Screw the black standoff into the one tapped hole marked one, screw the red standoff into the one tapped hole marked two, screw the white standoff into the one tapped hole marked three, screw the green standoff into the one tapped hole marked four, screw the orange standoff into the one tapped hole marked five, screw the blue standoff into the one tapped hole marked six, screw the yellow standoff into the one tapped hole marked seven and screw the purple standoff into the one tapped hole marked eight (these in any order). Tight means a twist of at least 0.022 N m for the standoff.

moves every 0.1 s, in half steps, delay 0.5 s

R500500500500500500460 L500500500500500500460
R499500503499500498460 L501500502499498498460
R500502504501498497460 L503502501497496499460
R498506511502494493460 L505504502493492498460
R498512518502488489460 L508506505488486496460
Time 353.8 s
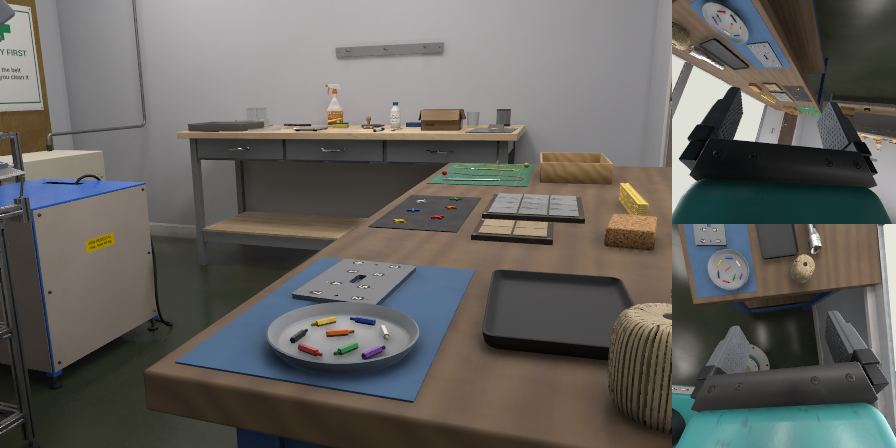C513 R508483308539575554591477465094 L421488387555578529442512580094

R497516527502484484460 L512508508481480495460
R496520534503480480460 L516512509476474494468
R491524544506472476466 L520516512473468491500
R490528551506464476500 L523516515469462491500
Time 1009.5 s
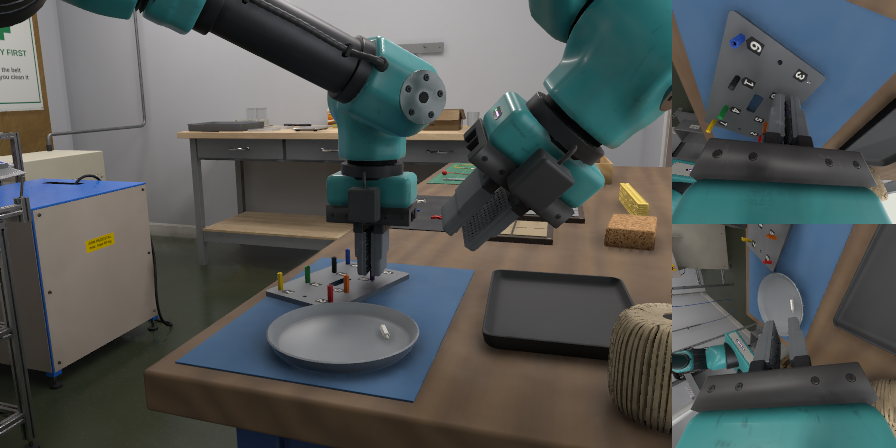C513 R524532373439573531578561510014 L507552415500600500593500463005

L500500500500604500500
L500500500500604500500
L500500500500604500500
L500500500500604500500
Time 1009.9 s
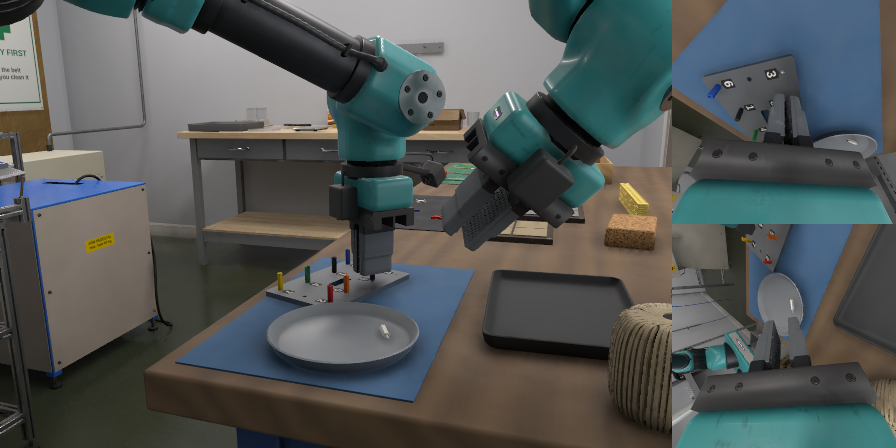C513 R524532373439573531578561510014 L507552415500600500537500407005

L500500500500604500500
L500500500500604500500
L500500500500604500500
L500500500500606500500
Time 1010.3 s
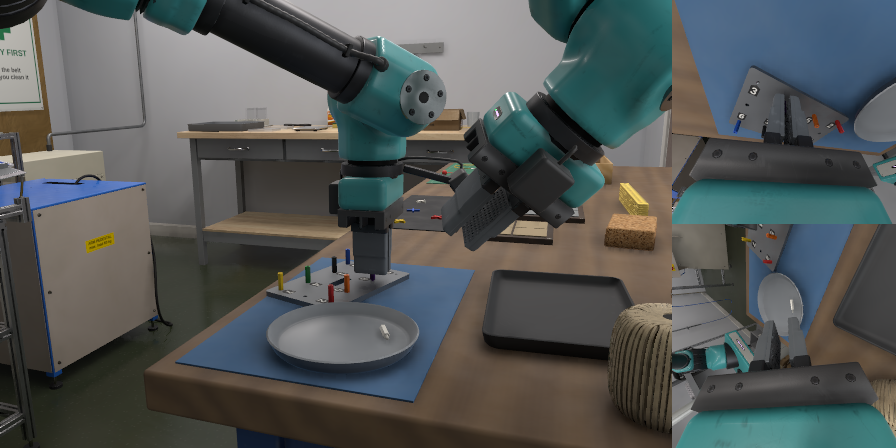C513 R524532373439573531578561510014 L507552416500600500460500409005

L500500500498606501500
L500500500498604501500
L500500500500604500500
L500500500500586500500
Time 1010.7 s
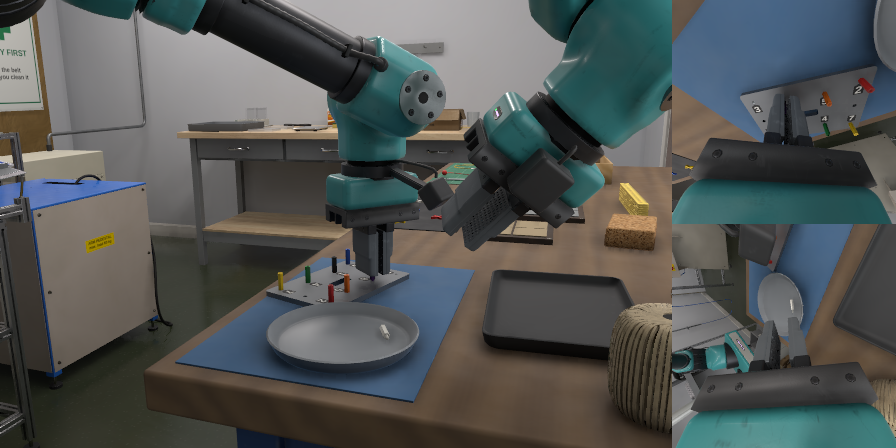C513 R524532373439573531578561510014 L507552416500600500407500464005

L500500500500560500500
L500500500500534500500
hold
hold
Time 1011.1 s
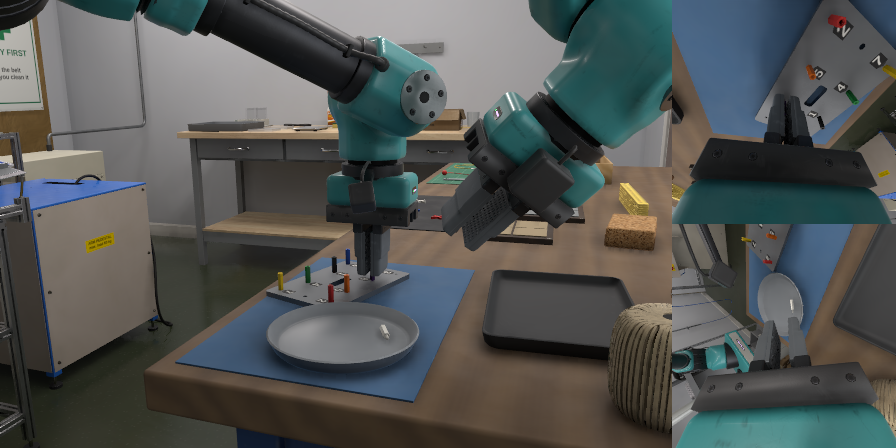C513 R524532373439573531578561510014 L507552416500600500409500542005

L500500500500480500510
L500500500500456500508
L500500500500430500500
L500500500500408500500
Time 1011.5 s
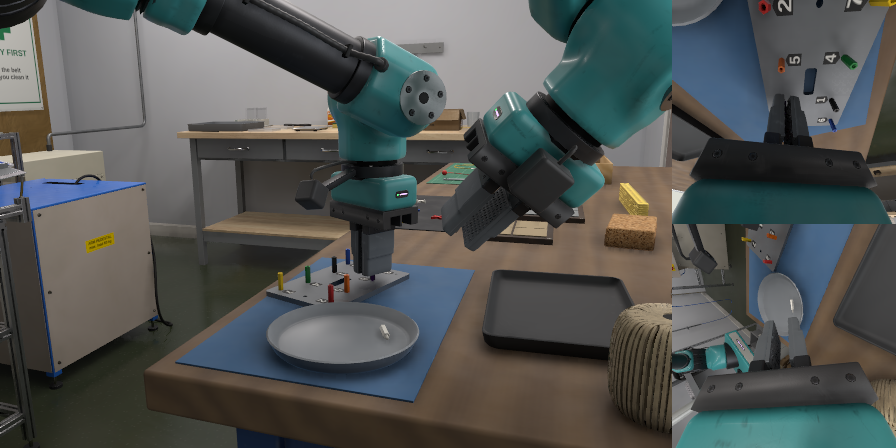C513 R524532373439573531578561510014 L507552416500600500439500579005

L500500500502398499500
L500500500502394499500
L500500500500394500500
L500500500500396500500
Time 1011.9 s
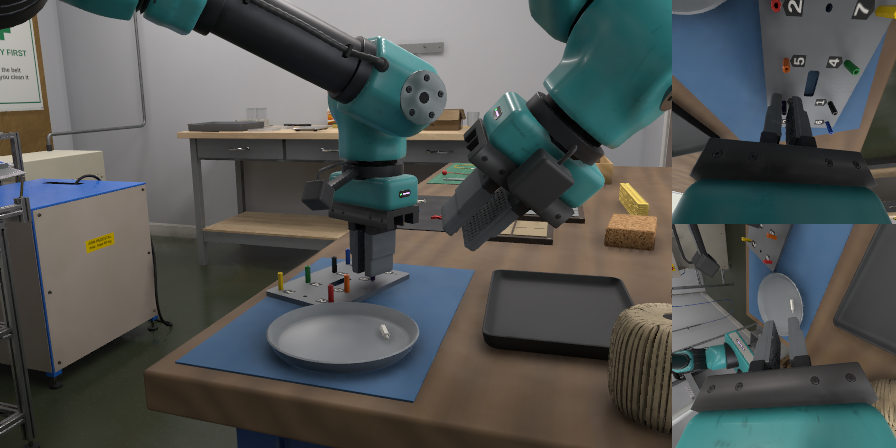C513 R524532373439573531578561510014 L507552416500600500428500569013

L500500500500396500500
L500500500500396500500
L500500500500394500500
L500500500500396500500
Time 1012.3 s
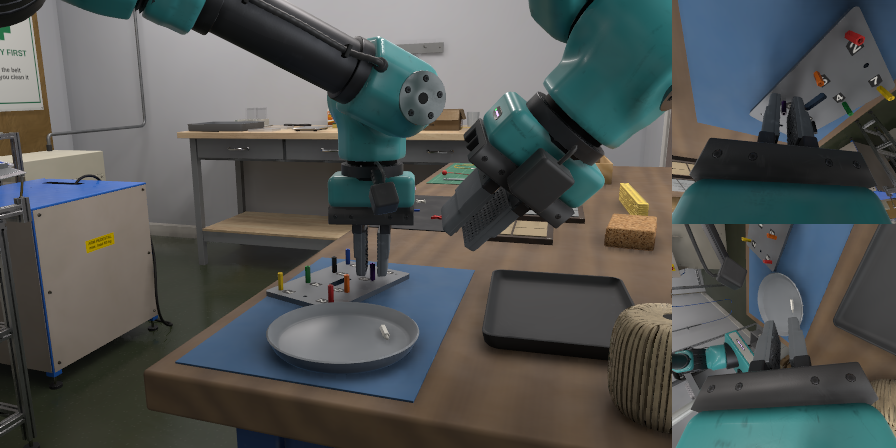C513 R524532373439573531578561510014 L507552416500600501401500512013

L500500500500396500500
L500500500501396502500
L500500500501396502500
L500500500502396499500
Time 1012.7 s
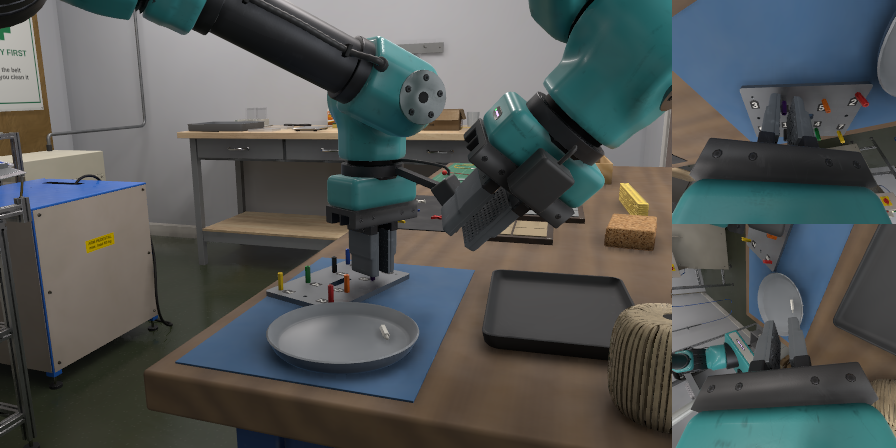C513 R524532373439573531578561510014 L507552416500600500422500437013

L500500500502394499500
L500500500500396500500
L500500500500396500500
L500500500500396500500
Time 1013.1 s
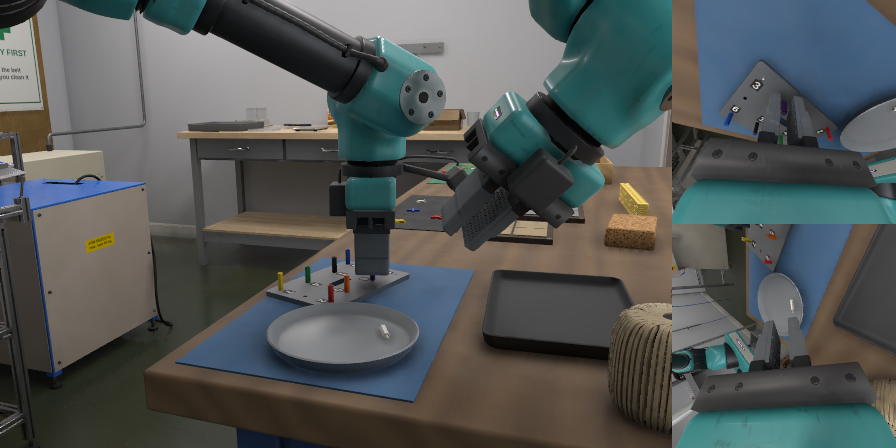C513 R524532373439573531578561510014 L507552416500600500501500400013

L500500500500394500500
L500500500502396499500
L500500500502398499500
L500500500500396500500
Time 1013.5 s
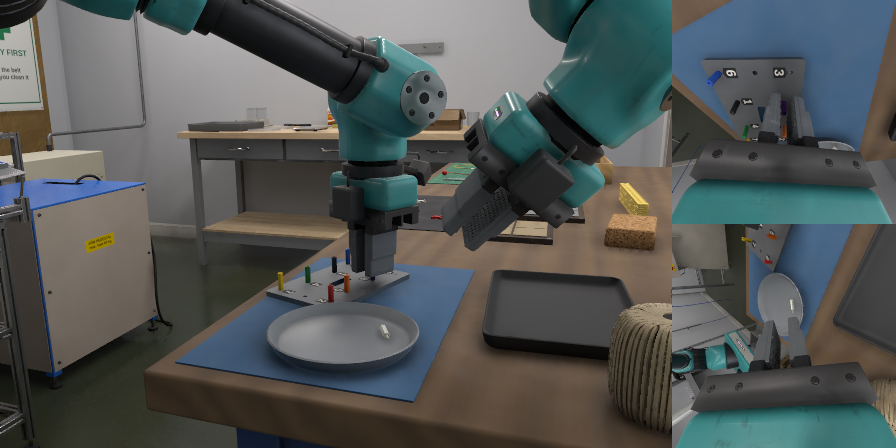C513 R524532373439573531578561510014 L507552416500600501565501424013

L500500500500396500500
L500500500502394499500
L500500500502394499500
L500500500500396500500
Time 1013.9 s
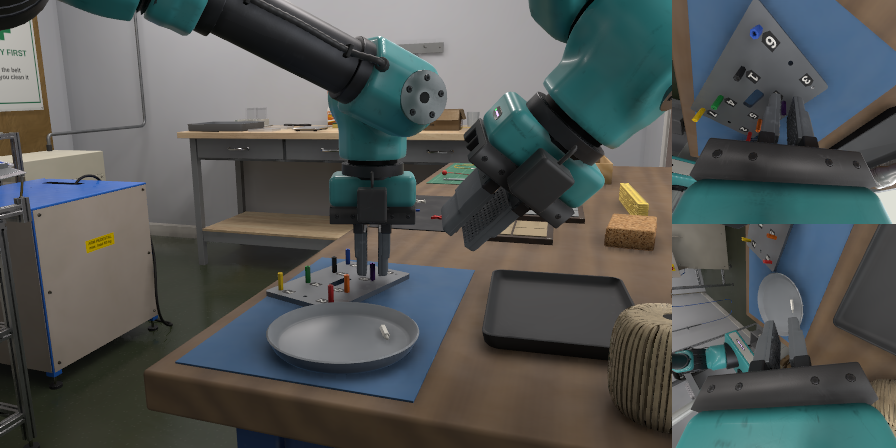C513 R524532373439573531578561510014 L507552416500600500600500494013

L500500500500396500500
L500500500500412500500
L500500500500436500496
L500500500500478500500
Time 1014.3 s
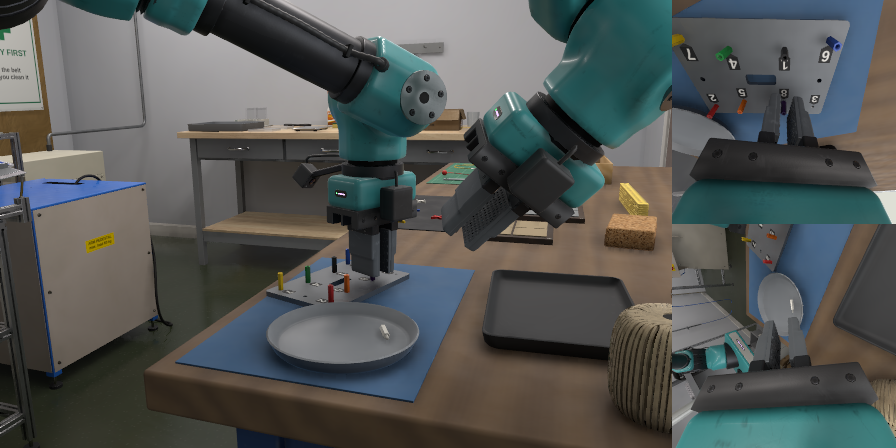C513 R524532373439573531578561510014 L507552416500600500575500566013

L500500500500522500497
L500500500500558500500
L500500500500588500500
L500500500500602500500
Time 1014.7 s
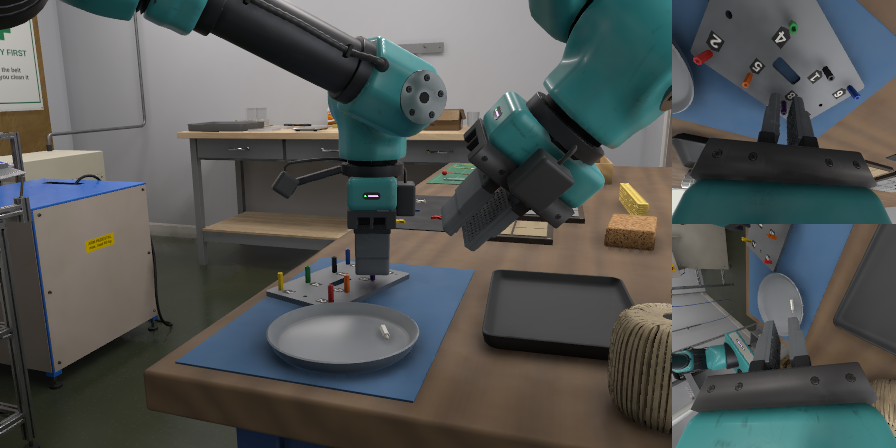C513 R524532373439573531578561510014 L507552416500600500500500600013

L500500500500606500497
L500500500500606500500
L500500500498606501500
L500500500498606501504
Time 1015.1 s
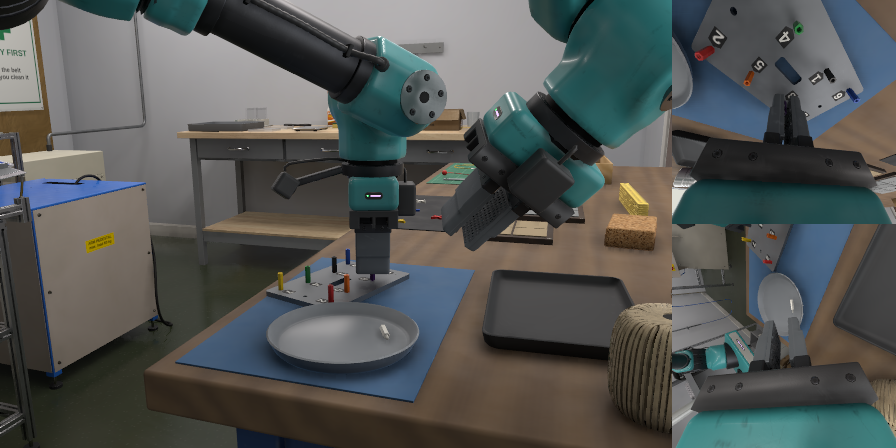C513 R524532373439573531578561510014 L507552416500600500510500599005

L500500500500604500500
L500500500500604500500
L500500500498604501500
L500500500498604501500
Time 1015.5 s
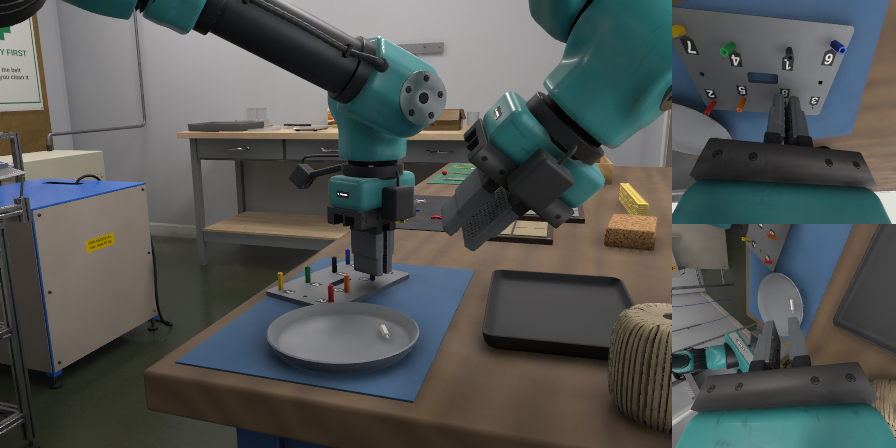C513 R524532373439573531578561510014 L507552416500600501570500571005

L500500500500606500500
L500500500500606500500
L500500500500606500500
L500500500500606500500
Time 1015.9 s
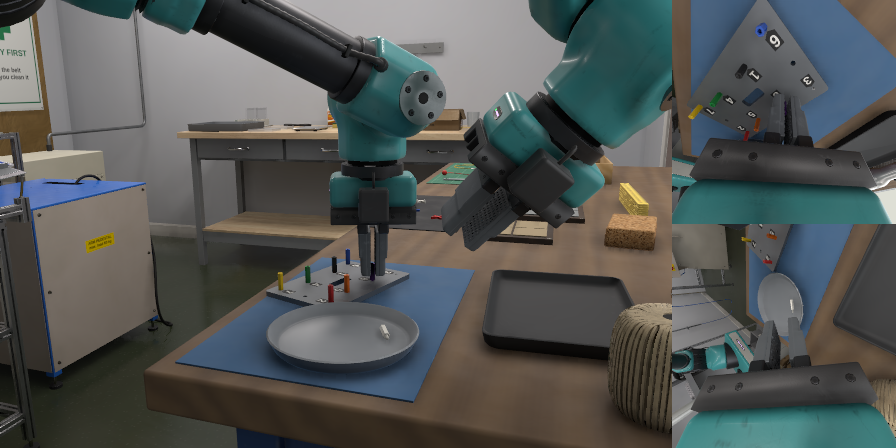C513 R524532373439573531578561510014 L507552416500600501599500489005

L500500500500606500500
L500500500498604501500
L500500500498606501500
L500500500500604500500
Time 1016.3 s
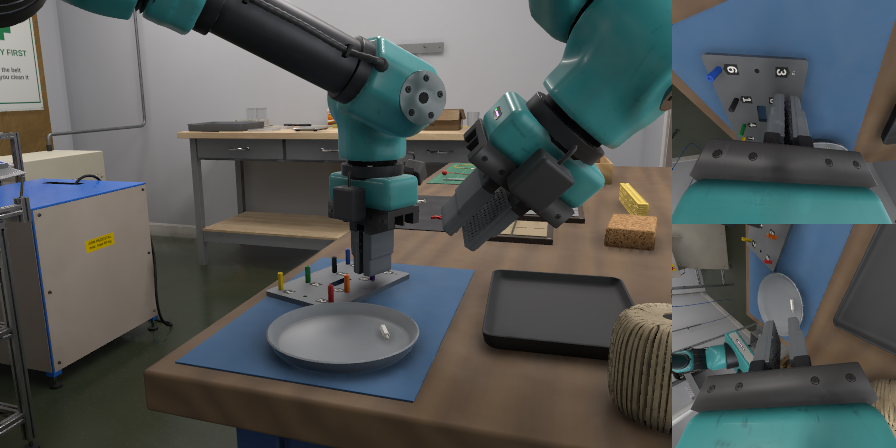C513 R524532373439573531578561510014 L507552416500600500562500421005

L500500500500604500500
L500500500500604500500
L500500500500604500500
L500500500500604500500
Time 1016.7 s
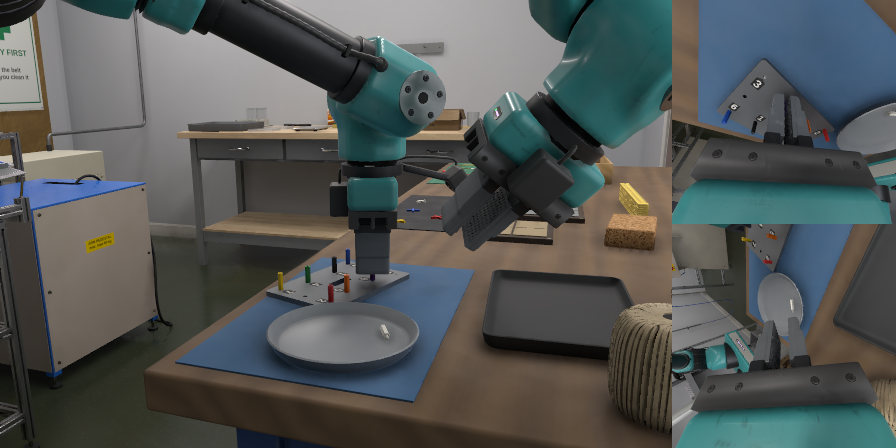C513 R524532373439573531578561510014 L507552416500600500486500401005

L500500500500604500500
L500500500500604500500
L500500500498604501500
L500500500498604501500
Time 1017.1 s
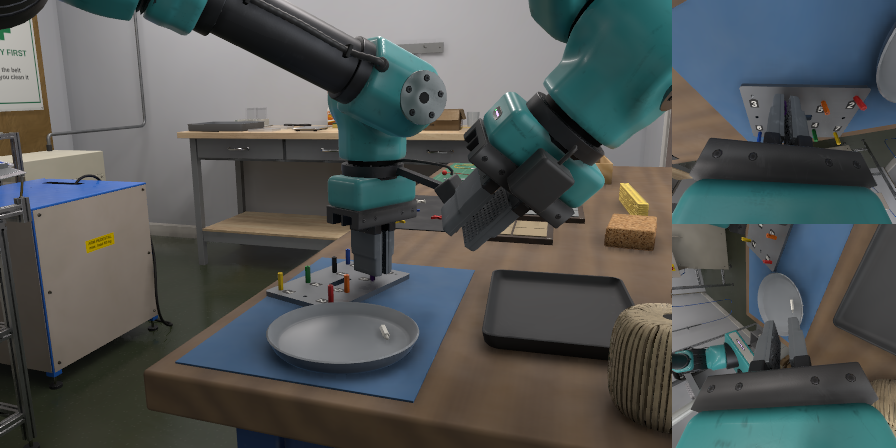C513 R524532373439573531578561510014 L507552416500600500426500433005

L500500500500594500500
L500500500500570500500
L500500500500544500500
L500500500500518500500
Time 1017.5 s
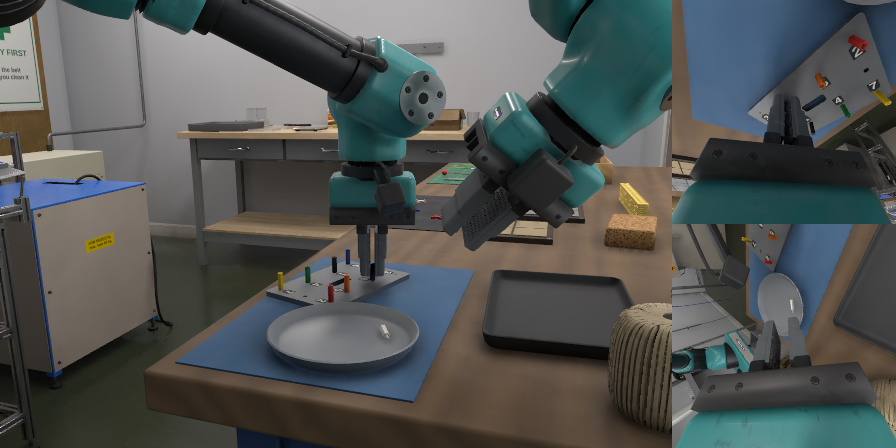C513 R524532373439573531578561510014 L507552416500600501401500516005

L500500500500504500500
hold
hold
L500500500500480500510
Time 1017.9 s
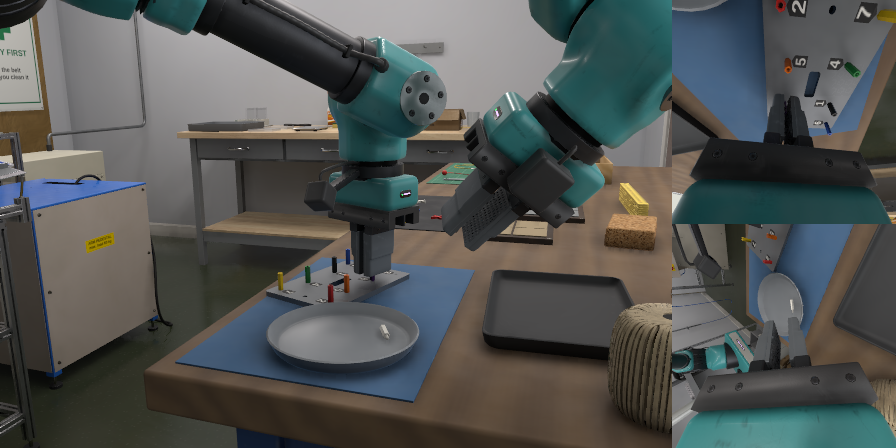C513 R524532373439573531578561510014 L507552416500600500433499574005

L500500500500458500508
L500500500500430500500
L500500500500406500500
L500500500502396499500
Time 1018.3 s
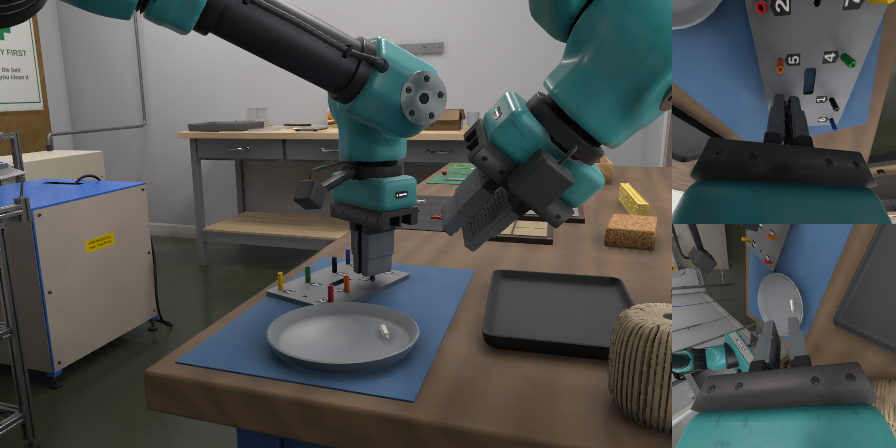C513 R524532373439573531578561510014 L507552416500600501440499580005

L500500500502396499500
L500500500500394500500
L500500500500398500500
L500500500500398500500
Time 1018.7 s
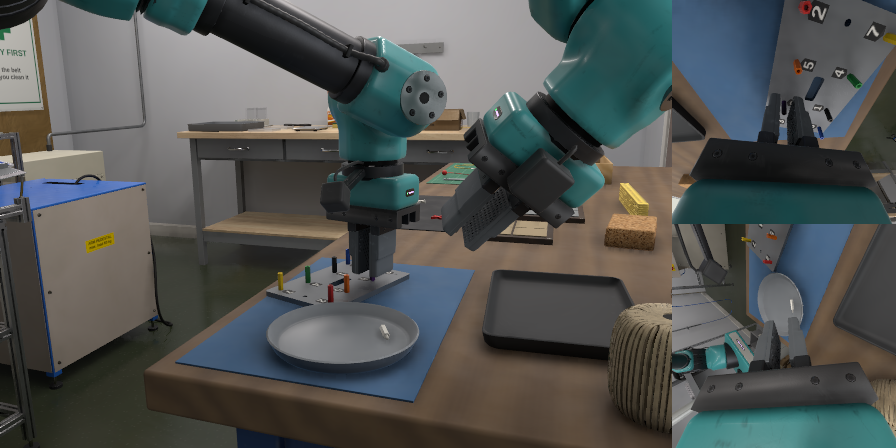C513 R524532373439573531578561510014 L507552416500600500413500549013

L500500500500396500500
L500500500500394500500
L500500500500394500500
L500500500502394499500
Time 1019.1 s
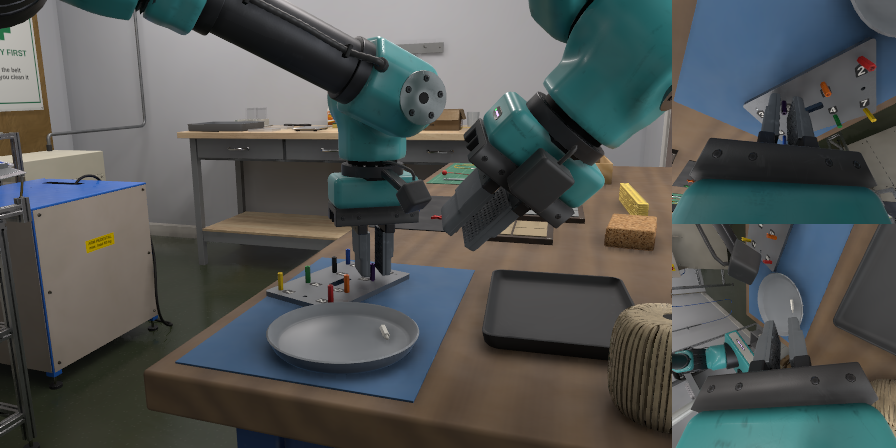C513 R524532373439573531578561510014 L507552416500600500402500482013

L500500500503396501500
L500500500500394500500
L500500500500394500500
L500500500500394500500
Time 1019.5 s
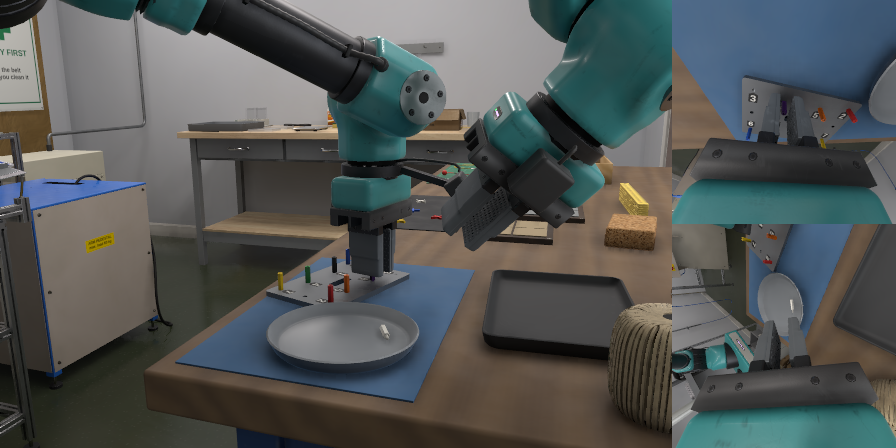C513 R524532373439573531578561510014 L507552415500600500452500412013

L500500500500396500500
L500500500500394500500
L500500500500394500500
L500500500502396499500
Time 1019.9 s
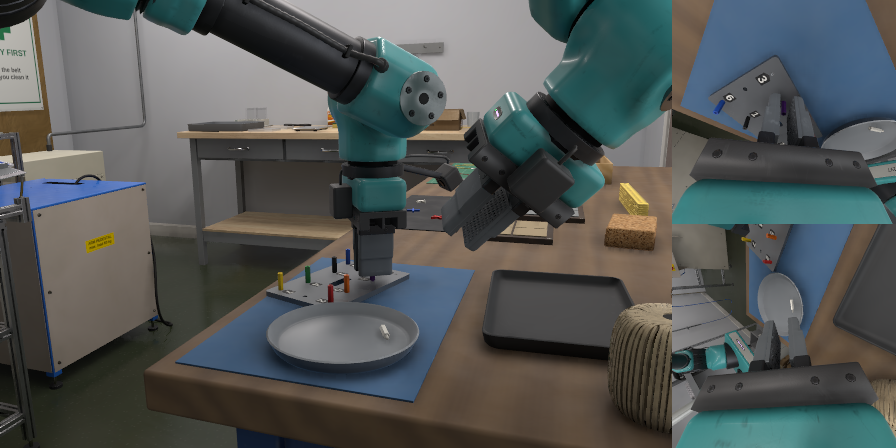C513 R524532373439573531578561510014 L507552416500600500530500405013

L500500500502394499500
L500500500500396500500
L500500500500396500500
L500500500500396500500
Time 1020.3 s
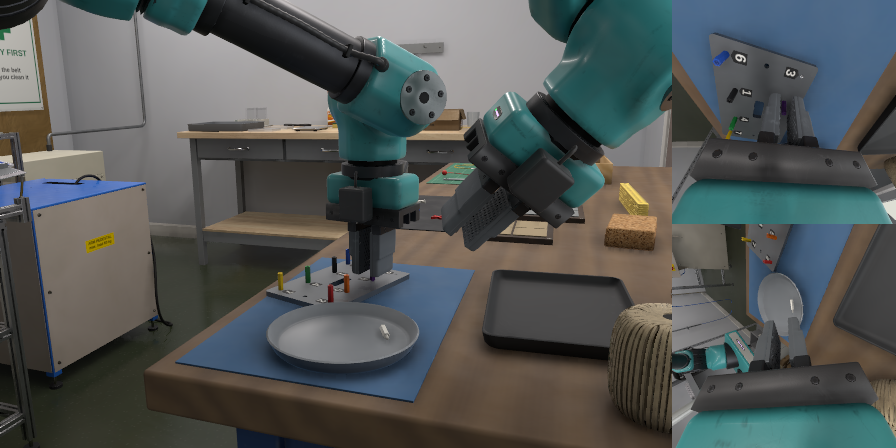C513 R524532373439573531578561510014 L507552416500600500589500455013

L500500500500396500500
L500500500502394499500
L500500500502394499500
L500500500500396500500
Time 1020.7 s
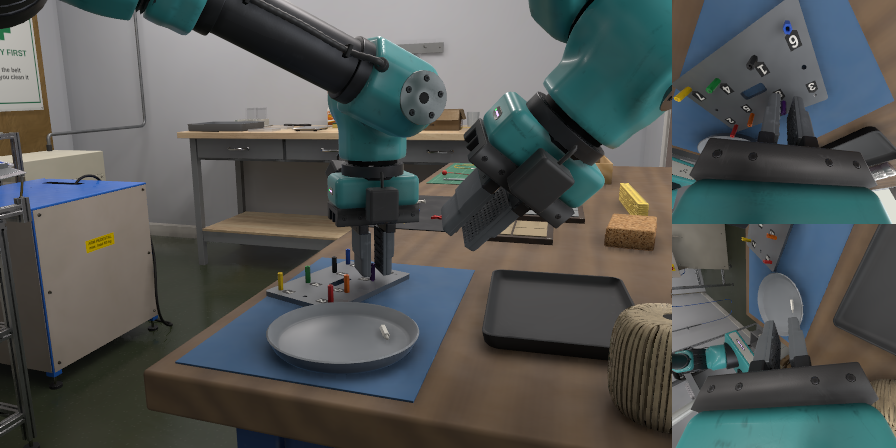C513 R524532373439573531578561510014 L507552416500600500597500523013

L500500500500412500500
L500500500500438500496
L500500500500480500500
L500500500500520500500
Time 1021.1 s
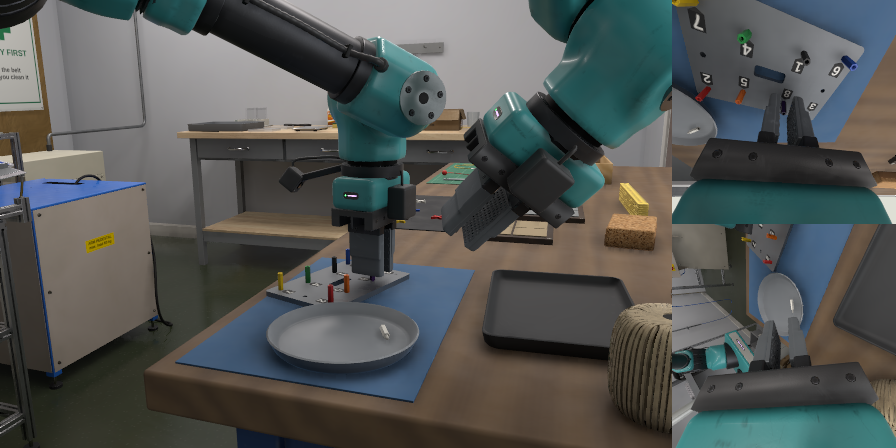C513 R524532373439573531578561510014 L507552416500600500552500586013

L500500500500558500497
L500500500500588500500
L500500500500602500500
L500500500500606500500
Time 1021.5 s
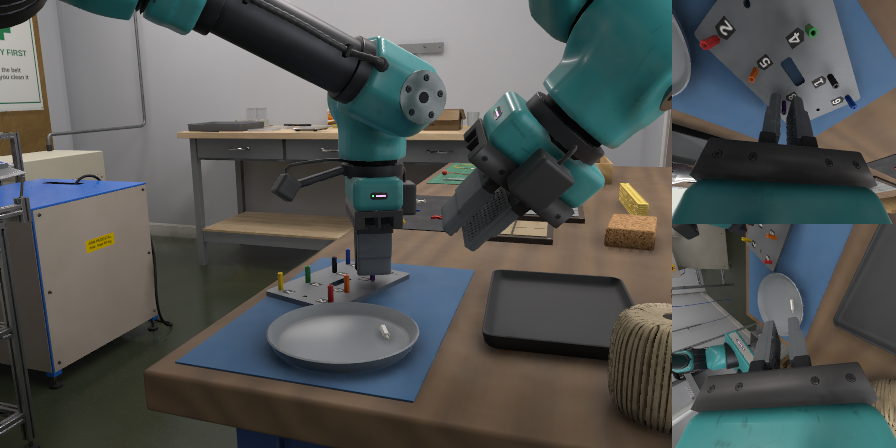C513 R524532373439573531578561510014 L507552416500600500488500599008

L500500500500606500500
L500500500498606501500
L500500500498606501500
L500500500500606500500
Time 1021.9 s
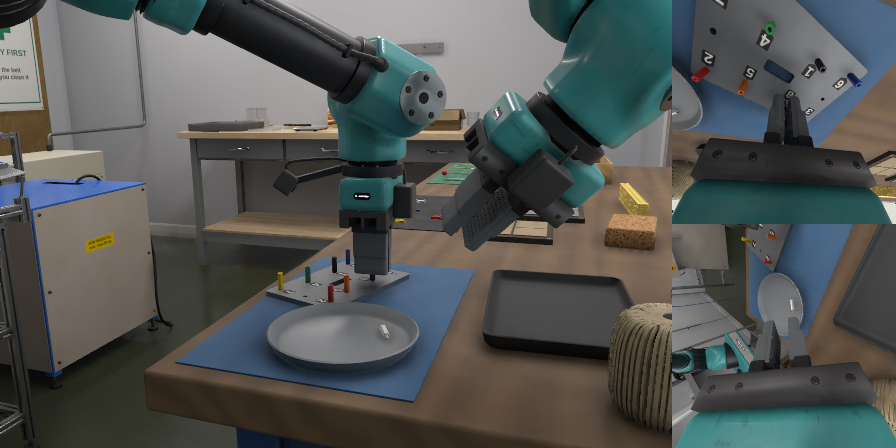C513 R524532373439573531578561510014 L507552416500600500537500593005

L500500500500602500500
L500500500500606500500
L500500500500606500500
L500500500500606500500
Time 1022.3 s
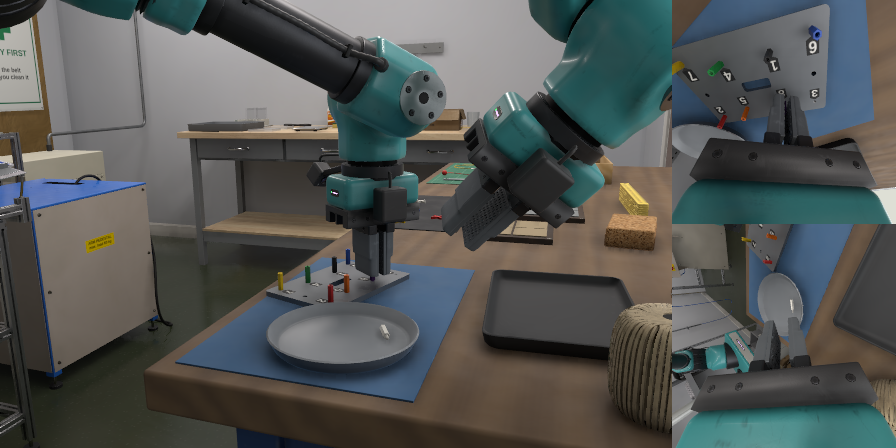C513 R524532373439573531578561510014 L507552415500600500593500538005

L500500500498604501500
L500500500498606501500
L500500500500604500500
L500500500500604500500
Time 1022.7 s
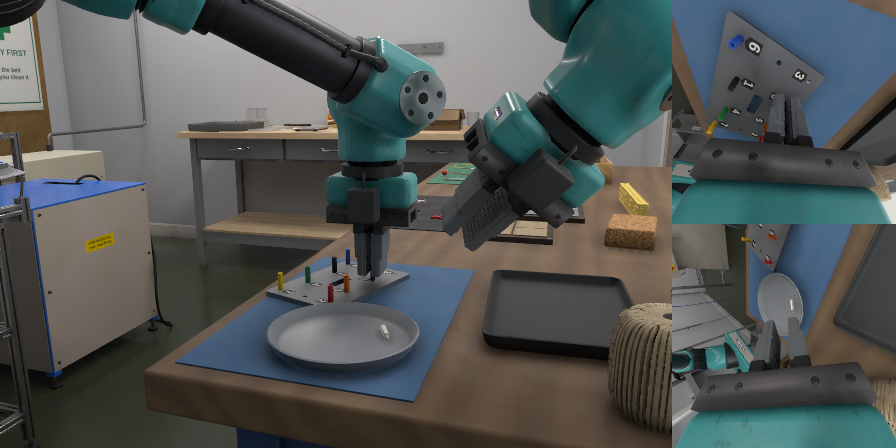C513 R524532373439573531578561510014 L507552415500600501592500460005

L500500500500604500500
L500500500500606500500
L500500500500604500500
L500500500500604500500
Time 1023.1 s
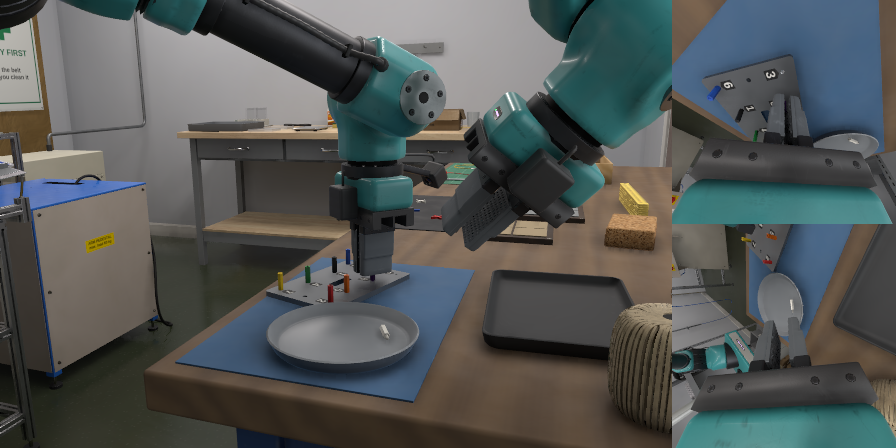C513 R524532373439573531578561510014 L507552415500600500535500406005

L500500500500604500500
L500500500500604500500
L500500500500604500500
L500500500500604500500
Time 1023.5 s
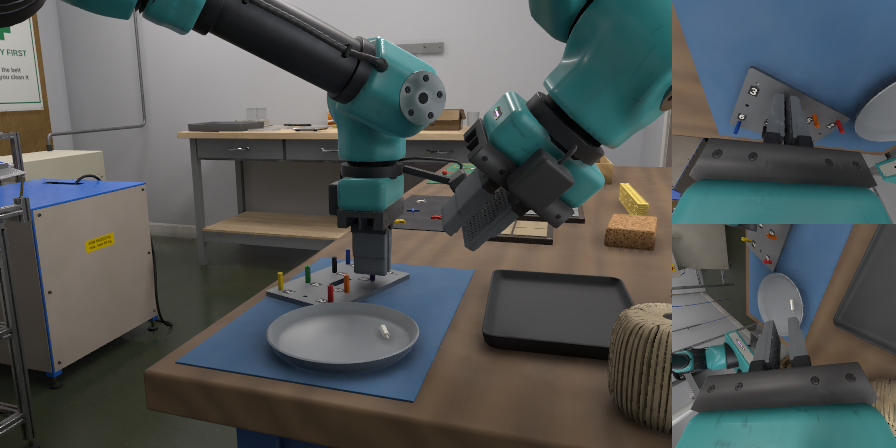C513 R524532373439573531578561510014 L507552415500600500458500409005

L500500500500604500500
L500500500498606501500
L500500500498604501500
L500500500500596500500
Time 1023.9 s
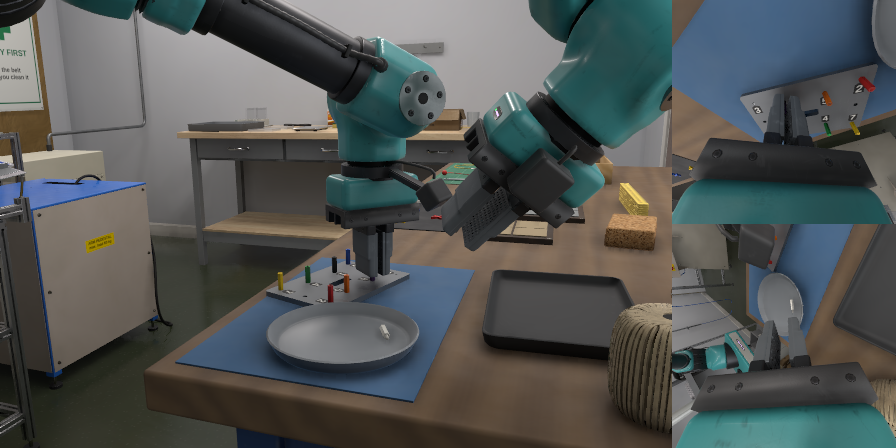C513 R524532373439573531578561510014 L507553415500600500406500467005

L500500500500570500500
L500500500500544500500
L500500500500520500500
hold
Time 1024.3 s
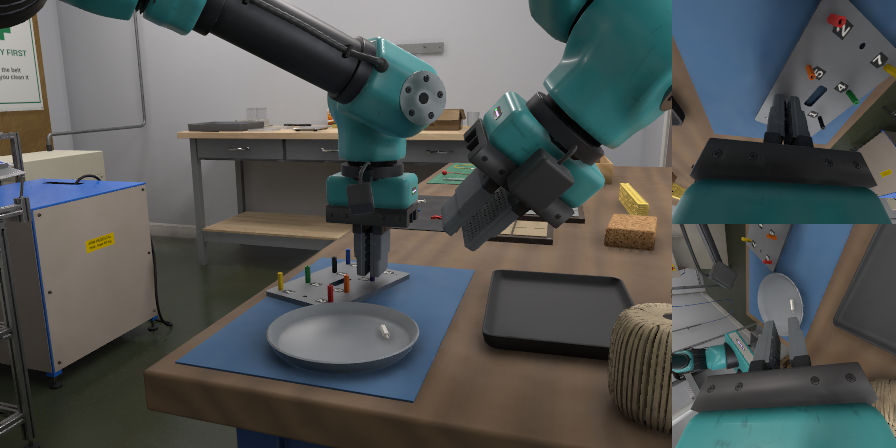C513 R524532373439573531578561510014 L507553415500600500410500544005

hold
L500500500500480500510
L500500500500456500508
L500500500500428500500
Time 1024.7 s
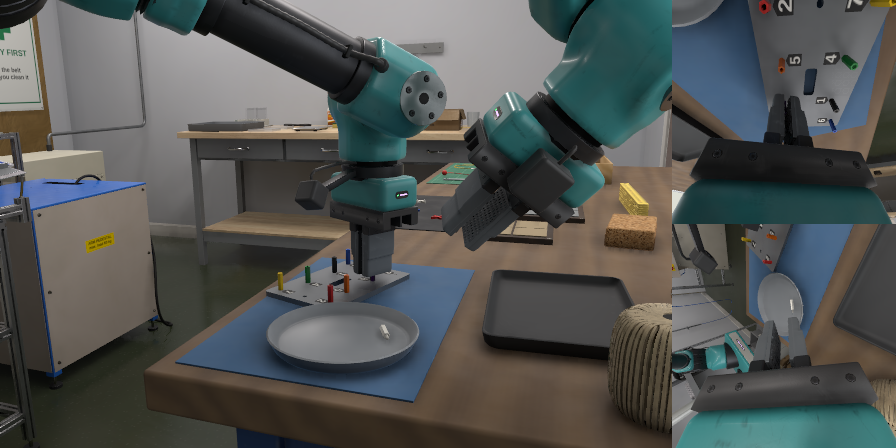C513 R524532373439573531578561510014 L507553415500600500438500579005

L500500500500408500500
L500500500502398499500
L500500500502394499500
L500500500500396500500
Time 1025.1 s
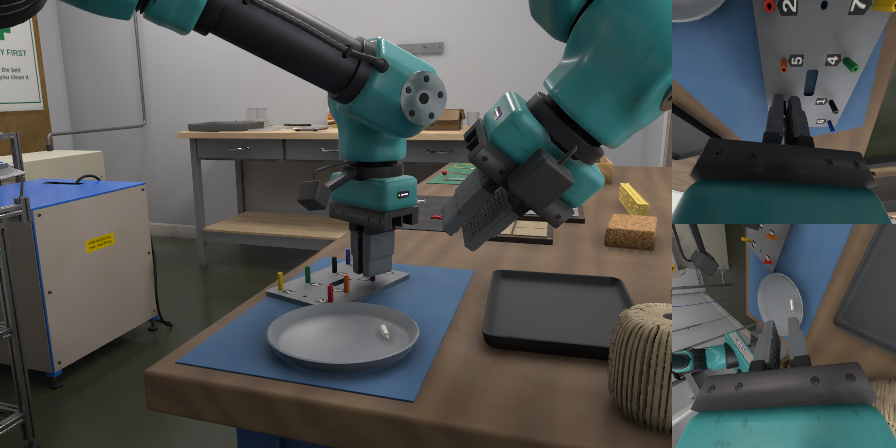C513 R524532373439573531578561510014 L507553415500600500432500573011

L500500500500394500500
L500500500500396500500
L500500500500396500500
L500500500500394500500
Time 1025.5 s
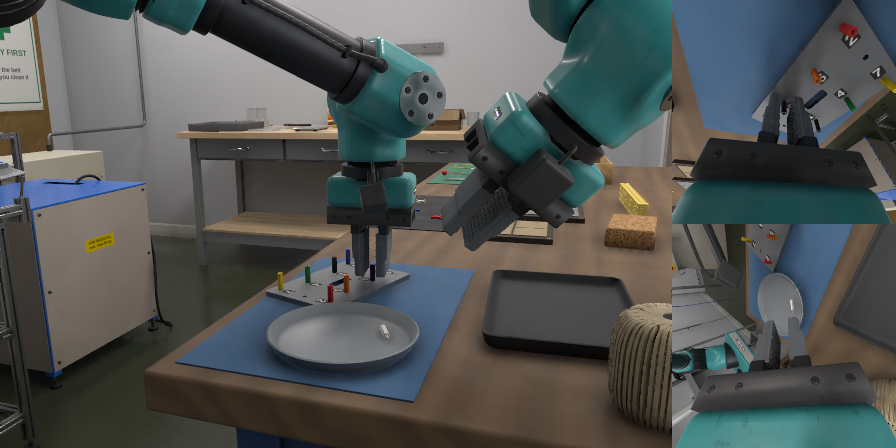C513 R524532373439573531578561510014 L507553415500600501401500513013

L500500500500394500500
L500500500500396500500
L500500500500394500500
L500500500501394502500
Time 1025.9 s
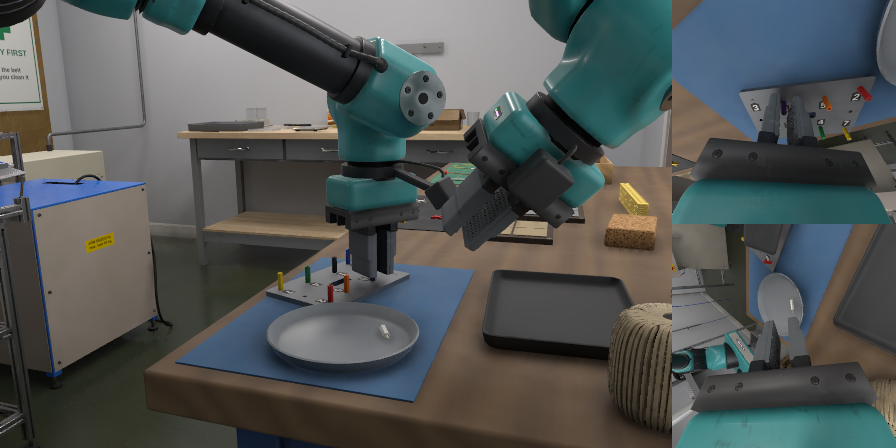C513 R524532373439573531578561510014 L507553415500600500422500438013

L500500500501396502500
L500500500502396499500
L500500500502396499500
L500500500500396500500
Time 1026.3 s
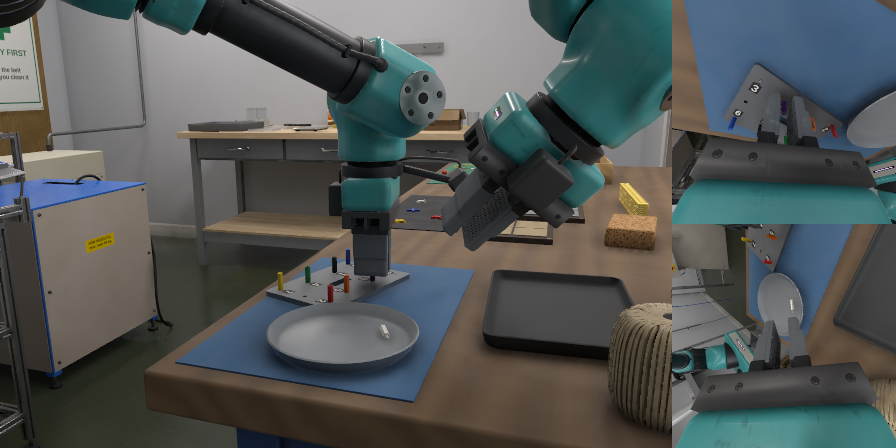C513 R524532373439573531578561510014 L507553415500600500480500402013

L500500500500394500500
L500500500500394500500
L500500500500396500500
L500502500502396499500
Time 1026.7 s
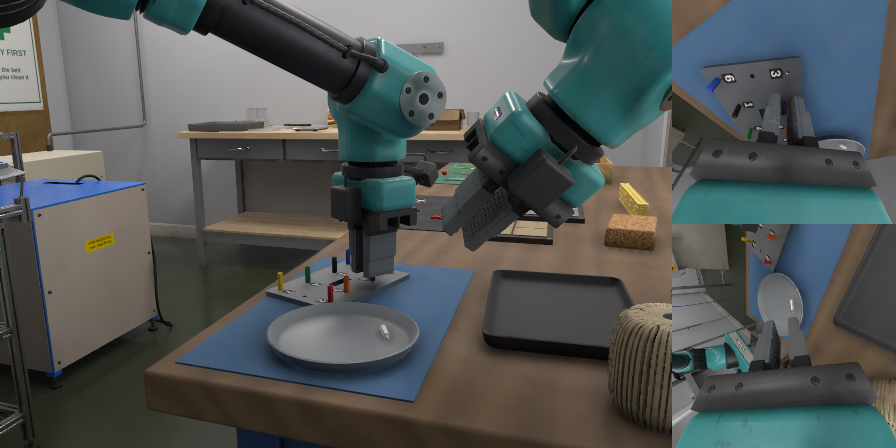C513 R524532373439573531578561510014 L507553415500600501557501418013

L500502500502394499500
L500500500500396500500
L500498500500396500500
L500500500502394499500
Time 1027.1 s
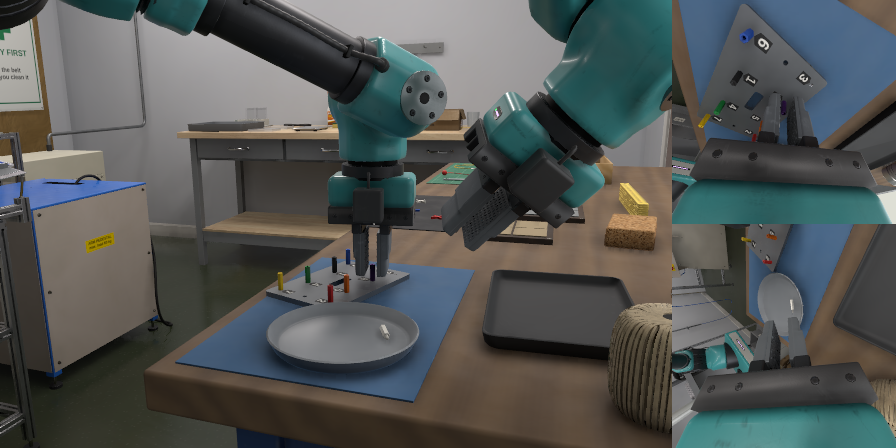C513 R524532373439573531578561510014 L507552415500600500600500492013

L500500500502396499500
L500500500500396500500
L500500500500414500500
L500500500500438500496
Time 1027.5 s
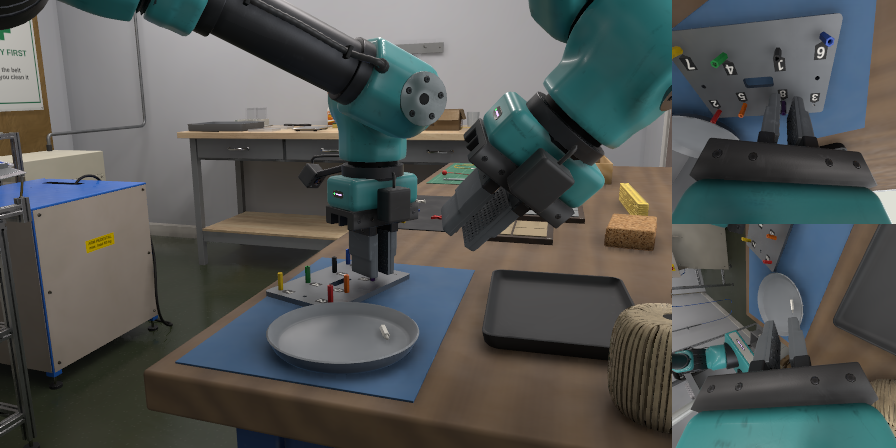C513 R524532373439573531578561510014 L507553416500600500575500566013

L500500500500478500500
L500500500500520500496
L500500500500560500497
L500500500500588500500
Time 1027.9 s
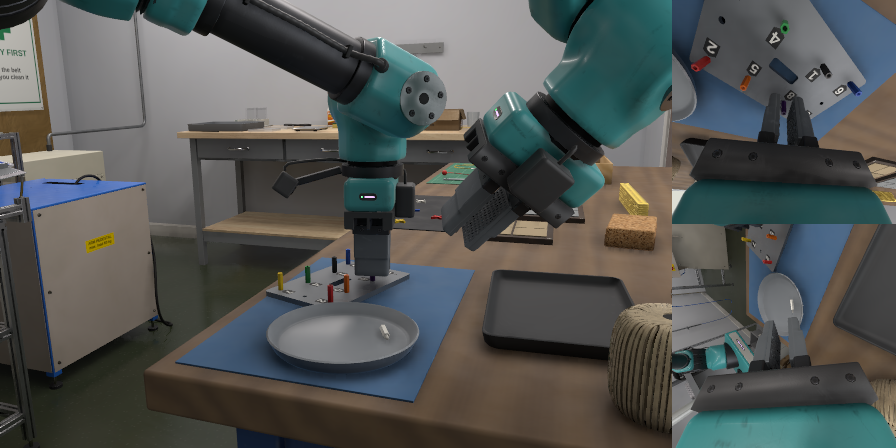C513 R524532373439573531578561510014 L507553416500600500507500600013

L500500500500600500500
L500500500500604500500
L500500500500606500500
L500500500498606501500
